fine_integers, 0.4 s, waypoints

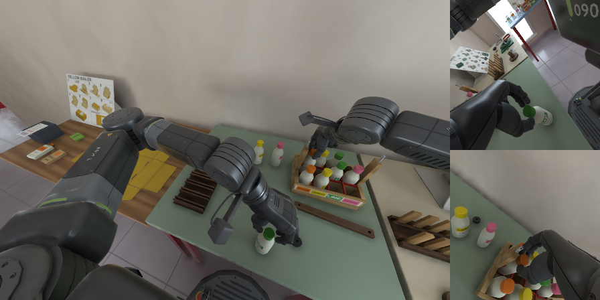R 541 -119 150, 2 1 -100, 100 1 2, 18, tips 15 31 124, 24 64 125, 7 63 125, -10 43 56, -22 42 51. L 252 -19 120, 0 0 -100, -1 100 0, 29, tips 15 -25 124, 24 -69 125, 6 -69 125, -10 -40 66, -21 -39 60. Base. Camera 102 29 512, 67 27 -69, 35 -94 -2
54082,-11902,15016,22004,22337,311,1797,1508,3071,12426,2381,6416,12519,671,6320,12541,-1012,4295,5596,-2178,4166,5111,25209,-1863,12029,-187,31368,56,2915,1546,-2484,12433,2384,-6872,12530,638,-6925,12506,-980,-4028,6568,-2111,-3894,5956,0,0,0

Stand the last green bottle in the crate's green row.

54080,-11854,12146,21994,22346,338,424,1509,3165,12377,2380,6369,12474,659,6270,12491,-1024,4324,5576,-2124,4121,5146,25265,-1811,11510,-192,31359,45,1603,1453,-3100,12434,2386,-6097,12533,637,-6141,12508,-986,-4048,6570,-2081,-3892,5958,-4,-3,0
